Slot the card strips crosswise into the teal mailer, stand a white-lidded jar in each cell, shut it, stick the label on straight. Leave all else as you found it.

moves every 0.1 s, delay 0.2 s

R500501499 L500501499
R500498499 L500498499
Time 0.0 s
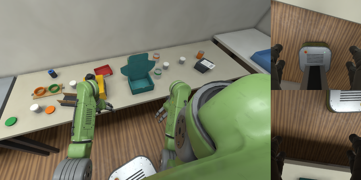C553 R551670331500600500412500452126t518426647i518574647m482574647r482426647e536633260 L449664327500600500588500548126t518574647i518426647m482426647r482574647e451617252

R500492499e500491500 L500492499e500491500
R500485500e500484500 L500485500e500484500
R500484500e500483500 L500484500e500483500
R500490499e500489500 L500490499e500488500
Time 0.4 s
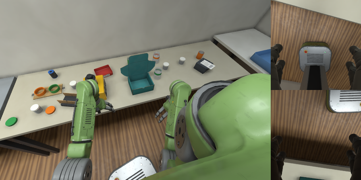C553 R551669331500600500412500452126t518426647i518574647m482574647r482426647e536633260 L449663327500600500588500548126t518574647i518426647m482426647r482574647e451616252

R500497499
hold
hold
hold
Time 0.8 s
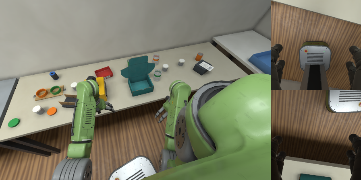C553 R551669331500600500412500452126t518426647i518574647m482574647r482426647e536633260 L449663327500600500588500548126t518574647i518426647m482426647r482574647e451616252

hold
R491496503501497500500t500505500i500495500m500495500r500505500 L496500497500494500500t500495500i500505500m500505500r500495500
R479491508501492500500t500510500i500490500m500490500r500510500e503491504 L491501493500487500500t500489500i500511500m500511500r500489500
R465484515501487500500t500512500i500489500m500489500r500511500 L485501489500479500500t500488500i500512500m500512500r500488500
R455480519502484501500t500510500i500489500m500489500r500511500 L481501486500473500500t500490500i500511500m500511500r500489500
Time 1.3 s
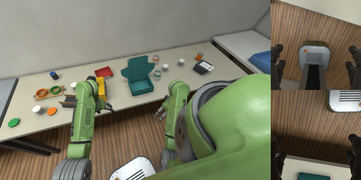C553 R547668333500600501415500447121t518431647i518569647m482569647r482431647e537632261 L447664326500600500583500556122t518569647i518431647m482431647r482569647e450617251

R448477521502481501500t500507500i500489500m500489500r500511500 L479502483500469500500t500493500i500511500m500511500r500489500
R446475522502480501500t500505500i500489500m500489500r500511500 L478501483500467500500t500495500i500511500m500511500r500489500
R446475522502480501500t500505500i500489500m500489500r500511500 L477501483500466500500t500495500i500510500m500510500r500490500
R445475522502480501500t500506500i500489500m500489500r500511500 L477501484500467500500t500494500i500504500m500504500r500496500
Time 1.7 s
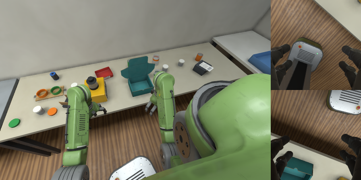C553 R526659342499600503432502427096t518442647i518555647m482555647r482445647e538627270 L439665319500600500551500586096t518557647i518445647m482445647r482555647e448620245

R443476518502480501500t500507500i500489500m500489500r500511500 L478501483499467501500t500493500i500504500m500504500r500496500
R442479512502479502500t500508500i500489500m500489500r500511500 L478501483499467501500t500501500i500505500m500505500r500495500
R441485498501479501500t500509500i500489500m500489500r500511500 L478502483500467500500t500493500i500519499m500519499r500481499
R441491485499479500500t500509500i500488500m500488500r500512500 L478501484500468500500t500499500i500501500m500501500r500499500
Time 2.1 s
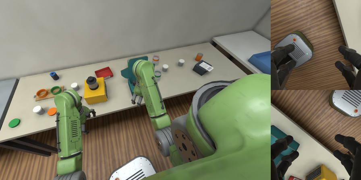C553 R502649349498600504456503410076t518450647i518542647m482542647r482458647e532618282 L429665312500600500504500600084t518551647i518452647m482452647r482548647e447623240

R442496475498479499500t500509500i500488500m500488500r500512500 L478501483499467500500t500493500i500505500m500505500r500495500
R444499469498479499500t500509500i500494500m500494500r500506500 L477501483499467500500t500499500i500491500m500491500r500509500
R451501463499479500500t500512500i500495500m500495500r500505500 L478502483500467500500
R462501458500480500500t500509499i500498499m500498499r500502499 L478501483500467501500
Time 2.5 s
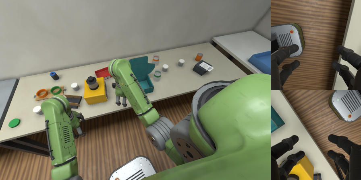C553 R478647340500600502485502401052t518461647i518530647m482530647r482470647e524614285 L419665306501600500456500590073t518547647i518458647m482458647r482542647e445625237

R480501461501485501500i500488497m500488497r500512497 L478501483500467501500
R496500470501490502500t500502500i500499500m500499500r500501500 L478501483499467500500
R503501483501494501500t500504499i500495499m500495499r500505499 L479501484499468500500
Rt500512498i500489497m500489497r500511497 L479501484500467501500
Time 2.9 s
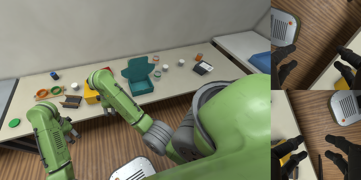C553 R468647325499600503508503400036t518470646i518523646m482523646r482477645e524614279 L410665299500600500419500558079t518547647i518453647m482453647r482547647e444627234

Rt500502500i500503500m500503500r500497500 L478501484500467501500
Ri500506501m500506501r500494501 L477501483500467500500
L478501483500468500500
L478501483499468500500
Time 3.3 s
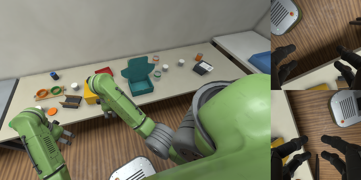C553 R468647324499600504510504401031t518475646i518523645m482523645r482477645e525615278 L400665292500600500401500513079t518547647i518452647m482452647r482548647e443629233

L479501484499468500500
L480501485500469501500
L484501488500476501500
L489501492500484500500
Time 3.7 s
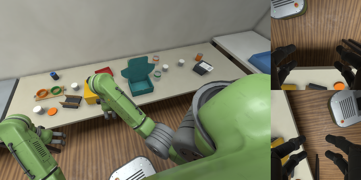C553 R468647324498600504510504401037t518473646i518527646m482527646r482473646e525615278 L391666285500600500406500466079t518547647i518452647m482452647r482548647e440631232

L495501495499492500500
hold
L501501500500500500500
L501501500
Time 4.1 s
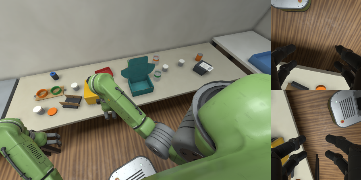C553 R468647324499600504510504401038t518473646i518527646m482527646r482473646e525615278 L388666283500600499412500452079t518547647i518452647m482452647r482548647e439631233

hold
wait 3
R500502499
hold
hold
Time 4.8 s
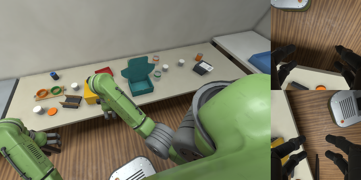C553 R468647324499600503510504401038t518473646i518527646m482527646r482473646e525615278 L388666283500600500412500452079t518547647i518452647m482452647r482548647e439631233

R501500499 L501501499
hold
B502502499
B506506498
B513512495
B521519493
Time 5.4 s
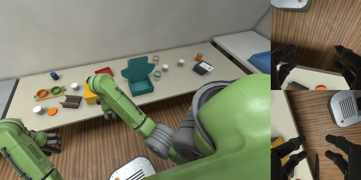C553 R468647324498600504510504401038t518473646i518527646m482527646r482473646e524615278 L388665283500600500412500452079t518547647i518452647m482452647r482548647e438631233

R497502501 B528526490
B533532488
B538537486
B543540484
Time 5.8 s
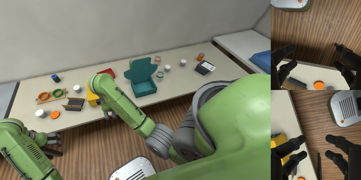C553 R468647324498600504510504401038t518473646i518527646m482527646r482473646e524615278 L388666283500600500412500452079t518547647i518452647m482452647r482548647e439631232

B547543483
B549545482
B550547482
B551548481
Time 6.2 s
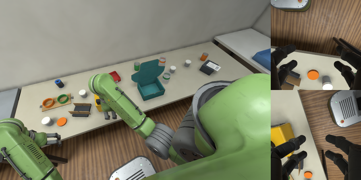C553 R468647324498600504510504401038t518473646i518527646m482527646r482473646e525615278 L388666283500600500412500452079t518547647i518452647m482452647r482548647e439631233

B551548482
B549546482
B546543483
B543540484
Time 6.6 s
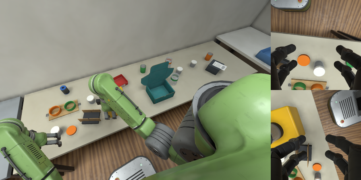C553 R468647324499600504510504401038t518473646i518527646m482527646r482473646e526615278 L388666283500600500412500452079t518547647i518452647m482452647r482548647e440631233

B538536486
B533531488
B527525491
B520519493
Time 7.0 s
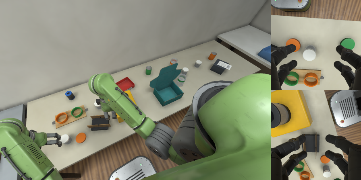C553 R469647324499600503510504401038t518473646i518527646m482527646r482473646e526615278 L389666283501600500412500452079t518547647i518452647m482452647r482548647e440631232

B513512495
R503500499500500501500 B506506497
hold
hold
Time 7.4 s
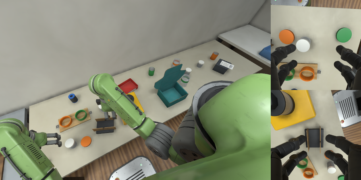C553 R469647323499600503510503401038t518473646i518527646m482527646r482473646e526615278 L389666282501600500412500452079t518547647i518452647m482452647r482548647e440631232

hold
hold
hold
R495508502
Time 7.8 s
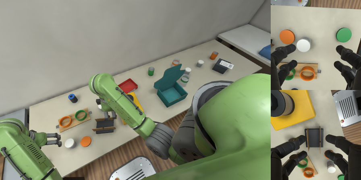C553 R468647324498600503510504401038t518473646i518527646m482527646r482473646e525615278 L388666283500600500412500452079t518547647i518452647m482452647r482548647e439631233

R490517505e492508506
R482529509499500500500e487509509
R475539512499500499500e483511511 Le500499500
R471545514
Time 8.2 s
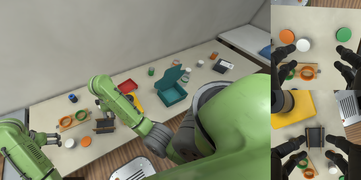C553 R464653326499600502510503401038t518473646i518527646m482527646r482473646e522617280 L388665283500600500412500452079t518547647i518452647m482452647r482548647e439631233

R470546514499500500500
R470546514
R473543513
R479533510500500501500
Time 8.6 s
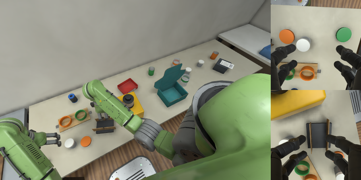C553 R451672332501600500511500401038t518473646i518527646m482527646r482473646e512623287 L388665283500600500412500452079t518547647i518452647m482452647r482548647e439630232

R486522506
R493511503
hold
R501501500
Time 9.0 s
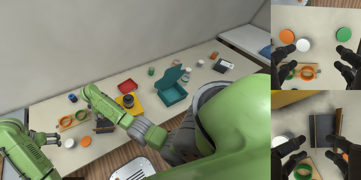C553 R445682335501600500511500401038t518473646i518527646m482527646r482473646e507625290 L388665283500600500412500452079t518547647i518452647m482452647r482548647e439630232

hold
hold
hold
hold
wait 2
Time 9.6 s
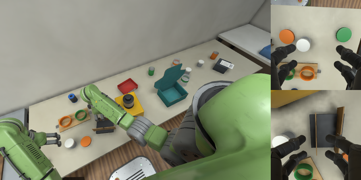C553 R445682335500600500511500401038t518473646i518527646m482527646r482473646e507625290 L388665283500600500412500452079t518547647i518452647m482452647r482548647e439630232

R501509499t500504500i500496500m500496500r500504500
R501517499
R501522500t500504500i500496500m500496500r500504500
R500523500t500504500i500496500m500496500r500504500
R501523500t500504500i500496500m500496500r500504500
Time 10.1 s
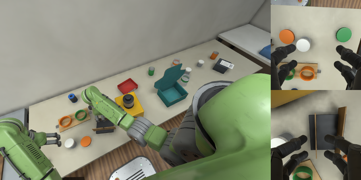C553 R445688335500600500511500401030t518477646i518524646m482524646r482476646e507627290 L388665283500600500412500452079t518547647i518452647m482452647r482548647e439630232

R501521499t500504500i500496500m500496500r500504500
R500518500t500504500i500496500m500496500r500504500
R501516499t500504500i500496500m500496500r500504500
R501510499t500504500i500496500m500496500r500504500
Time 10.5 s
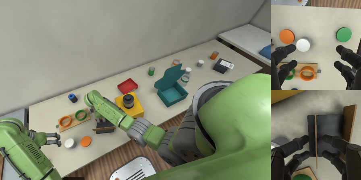C553 R445697335500600500511500401021t518482646i518519646m482519646r482481646e507629290 L388665283500600500412500452079t518547647i518452647m482452647r482548647e439630232

Rt500504500i500496500m500496500r500504500
Rt500504500i500496500m500496500r500504500
Rt500504500i500496500m500496500r500504500
Rt500504500i500496500m500496500r500504500
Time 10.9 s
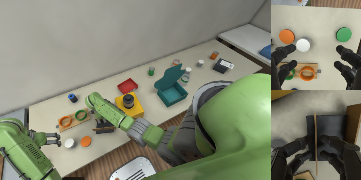C553 R445699335500600500511500401012t518487646i518515646m482515646r482485646e507630290 L388665283500600500412500452079t518547647i518452647m482452647r482548647e439630232

R501499500t500504500i500496500m500496500r500504500
R501490500t500504500i500496500m500496500r500504500
R500479499t500504500i500496500m500496500r500504500
R500468498500501500500t500504500i500496500m500496500r500504500
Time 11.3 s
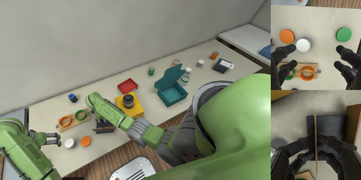C553 R445697335500600500510500401003t518492646i518510646m482510646r482490646e507629290 L388665283500600500412500452079t518547647i518452647m482452647r482548647e439630232

R501463496500503500500t500499500i500500501m500495500r500504500
R501473494500514500500t500501500i500498500m500499500r500501500
R502488491499526500500t500506497i500491496m500492496r500508496
R502498489499532499500t500512495i500484492m500485492r500515492
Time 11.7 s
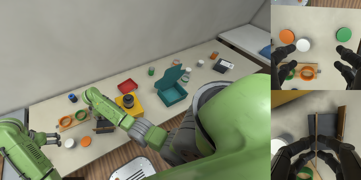C553 R445684334499600501502501400002t518492647i518510647m482508647r482492647e508627289 L388665283500600500412500452079t518547647i518452647m482452647r482548647e439630232

R502501487500533499500t500514492i500480489m500481489r500519489
R501501486500533500500t500513493i500481490m500482490r500518490
R502502487500533500500r500518491
R502501487500533500500m500482491
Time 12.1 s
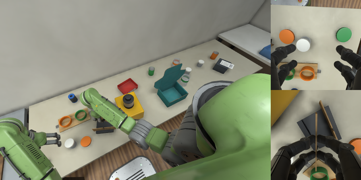C553 R445683329500600500455500411000t518494646i518508646m482507646r482493645e509629287 L388665283500600500412500452079t518547647i518452647m482452647r482548647e439630232

R502501486500533500500
R502501487500533500500
R502501487499533500500
R502502487499532500500
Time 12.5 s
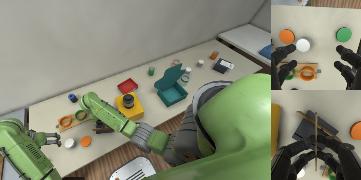C553 R446683324500600500418500442000t518494646i518508646m482507646r482493646e511631284 L388665283500600500412500452079t518547647i518452647m482452647r482548647e439630232

R502501488500530500500
R502501491500524500500
R501501493500517500500
R501501496500509500500
